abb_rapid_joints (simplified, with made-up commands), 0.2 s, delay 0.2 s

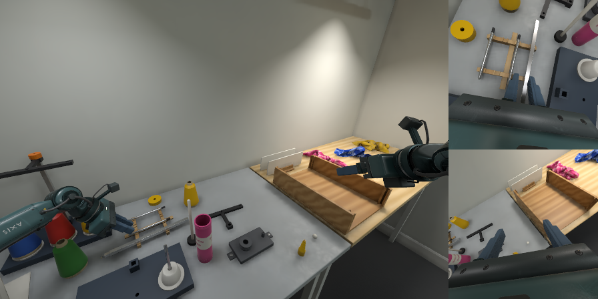R joints 15 74 10 123 -118 74 30, 485 -400 316, 79 0 -61, -1 -100 0, 80. L joints 61 53 -66 77 -81 61 -50, 570 274 82, 26 -51 -82, -89 -46 0, 20. Torso joints 397. Base. Head -5 24. Camera 121 -8 559, 91 -8 -41, -9 -100 0
T_ROB_R: MoveAbsJ [14.8,73.7,9.8,122.8,-117.6,73.9,30.4], v10, fine, tool0;
T_ROB_R: g_MoveTo 80.0;
T_ROB_L: MoveAbsJ [60.8,53.2,-66.4,76.8,-80.7,61.0,-49.6], v10, fine, tool0;
T_ROB_L: g_MoveTo 19.7;
Set_torso [396.7];
Set_base [0.0,0.0,0.0];
Set_head [-5.2,24.3];

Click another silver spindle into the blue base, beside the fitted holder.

T_ROB_L: MoveAbsJ [62.8,49.6,-66.5,68.5,-80.8,63.8,-53.2], v200, fine, tool0;
Set_base [-0.1,0.0,0.0];
